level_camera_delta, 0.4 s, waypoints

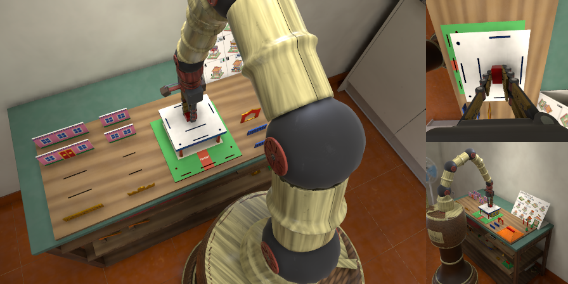R -30 852 565, 0 100 0, -42 0 91, 23. Base. Camera 984, 5 88 47, 100 -6 0

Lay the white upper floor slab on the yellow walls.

R500500500500500500520 B500500500
